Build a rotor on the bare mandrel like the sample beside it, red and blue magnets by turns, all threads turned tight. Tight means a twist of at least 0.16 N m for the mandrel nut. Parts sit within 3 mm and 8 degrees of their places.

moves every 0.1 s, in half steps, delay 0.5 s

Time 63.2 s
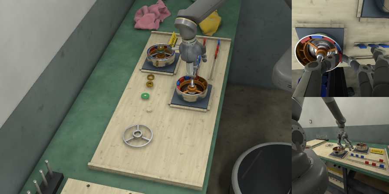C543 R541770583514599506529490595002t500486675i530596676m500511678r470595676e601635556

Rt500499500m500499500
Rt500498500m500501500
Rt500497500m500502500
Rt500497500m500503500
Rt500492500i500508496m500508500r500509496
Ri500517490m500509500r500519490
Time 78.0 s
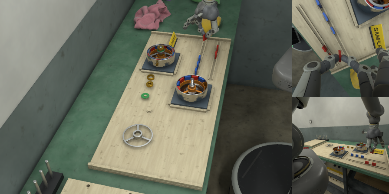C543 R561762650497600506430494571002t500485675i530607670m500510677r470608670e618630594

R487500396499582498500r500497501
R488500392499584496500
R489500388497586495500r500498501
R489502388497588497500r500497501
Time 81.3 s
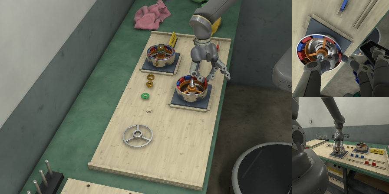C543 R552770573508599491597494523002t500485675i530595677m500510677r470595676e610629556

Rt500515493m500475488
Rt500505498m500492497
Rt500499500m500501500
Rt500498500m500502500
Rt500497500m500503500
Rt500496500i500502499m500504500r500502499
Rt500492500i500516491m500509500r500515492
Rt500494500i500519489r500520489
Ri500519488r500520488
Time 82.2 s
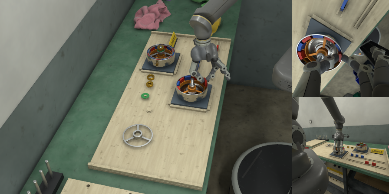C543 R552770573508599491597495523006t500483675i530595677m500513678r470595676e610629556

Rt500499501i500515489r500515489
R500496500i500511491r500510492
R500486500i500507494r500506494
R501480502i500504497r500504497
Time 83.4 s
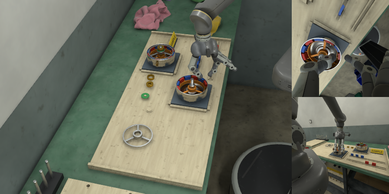C543 R552766577507599492598495519023t500476676i530625657m500522678r470625657e612628557

R500510615506528500500
R499522609506526500500
R500540589506520500500
R500548566506516501500
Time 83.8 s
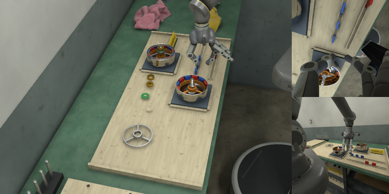C543 R552766601506600494600494500023t500476676i530624657m500522678r470625657e608630563

R499540537
R501524513502504500500
R500510502
hold
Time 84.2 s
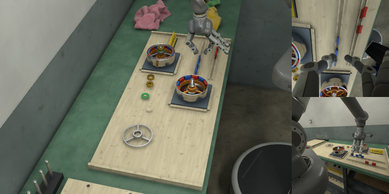C543 R552770626506600497598494480023t500476676i530624657m500522678r470625657e600636571

hold
R500502498t500501500
R501512496500498500500t500505500m500496500
R501524496
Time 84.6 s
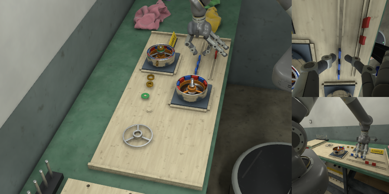C543 R553777633506600498596494473023t500476676i530624657m500522678r470625657e593642576

R500526498t500505500m500496500
R500518500t500505500m500496500
R500508500t500505500m500496500
Rt500505500m500496500
Rt500505500m500496500
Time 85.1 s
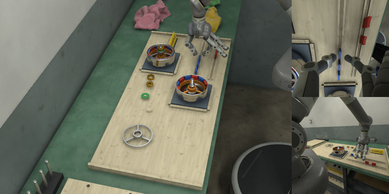C543 R552778632506600498596494474022t500477676i530624657m500522678r470625657e593642576

Rt500505500m500496500
Rt500504498m500493497r500499501
Rt500512494i500497503m500480490r500496504
R502486500t500521489i500493506m500468482r500493506
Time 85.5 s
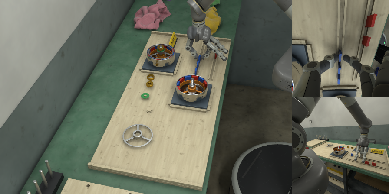C543 R552783632506600498596494474011t500483676i530624657m500517678r470625657e591645577

R500466498500498500500t500523488i500491508m500466481r500491507
R501440488502484500500i500492506m500466481r500491507
R500424475502468500500i500491506r500494504
R500426452502442500500i500494504r500497502
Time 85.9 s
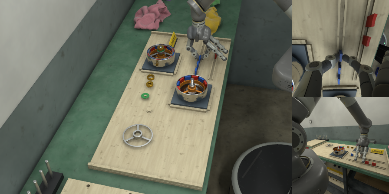C543 R552782632506600498596494474005t500486676i530624657m500515678r470624657e591644577

R500440434502416499500
R502466426504404499500
R501488424504402501500i500503498r500502498
R501498424502402500500
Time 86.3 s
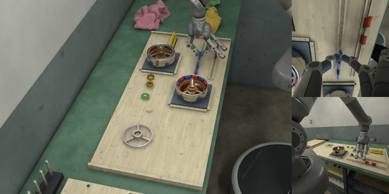C543 R552775631505600499598495479002t500488675i530615665m500513677r470612668e595640574

R500498426502402500500
R501500424501402502500
R503500424500402502500
R502500426500400502500
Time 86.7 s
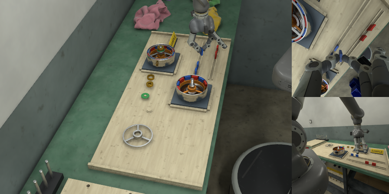C543 R552762618504600505593495536002t500488675i530604672m500513677r470606672e609629568

R502500426499400504500
R502500426497402503500
R502498428497402503500
R500500428497402503500
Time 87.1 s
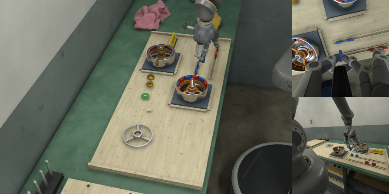C543 R552762601498600508542494591002t500488675i530604673m500513677r470602674e618624566

R500500428498402501500
R500498436496412501500
R499500446496428501500
R500508467498456501500
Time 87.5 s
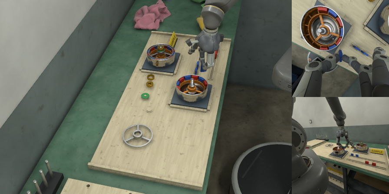C543 R552762585491600503467494594002t500488675i530604673m500513677r470602674e625622567

R500512485498482500500
R500508498498494500500
hold
hold
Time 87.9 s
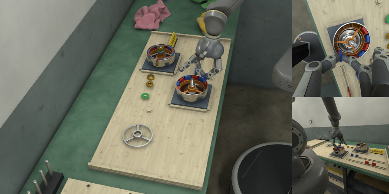C543 R552762569490599495412494548002t500488675i530604673m500513677r470602674e626621568

hold
hold
R502506500501498504500
R506512501502496509500
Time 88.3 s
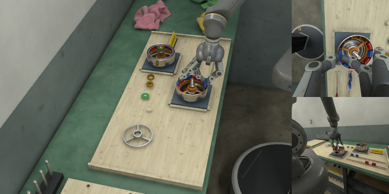C543 R552764564492599492404494527002t500488675i530604673m500513677r470602674e624622569

R506520500
R502528500
R499524504
R500512506
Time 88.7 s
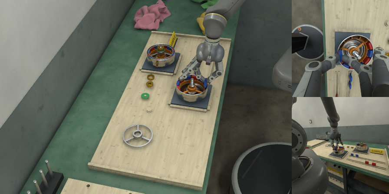C543 R552764564491599491404494527002t500488675i530604673m500513677r470602674e624622569

R503506505
R502504500
R500504500
hold
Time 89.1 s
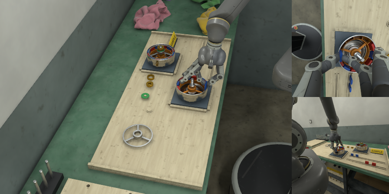C543 R553769564488599492404490526002t500488675i530604673m500513677r470602674e623623569

hold
Rt500511495i500502499m500482492r500503498
Rt500499500i500501500m500499500r500501500
Rt500498500m500501500
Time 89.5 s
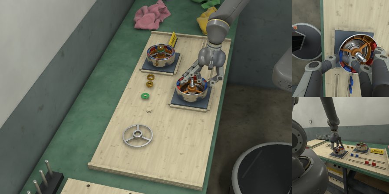C543 R553771565488599492404490526002t500488675i530604673m500513677r470602674e621623570

Rt500498500i500499500m500502500
Rt500497500m500503500
Rt500491500i500507496m500507500r500507496
Rt500489500i500512492m500507500r500513491
Ri500519487m500504500r500511492
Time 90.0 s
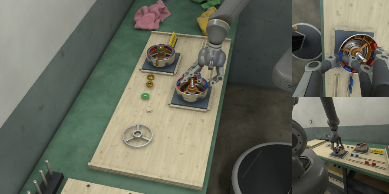C543 R553771565488599492404490526004t500487675i530605672m500514677r470601675e621623570

Rt500496500i500513491r500510492
Rm500501501r500512491
R500492500i500505495r500510492
R500480500i500507494
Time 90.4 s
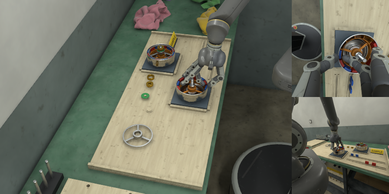C543 R553771565488599492404490526012t500483675i530601675m500518677r470603673e621623570

R502476507500508500500i500507494r500503497
R506484518500520500500
R511494538502540499500i500502498
R518498566503570497500
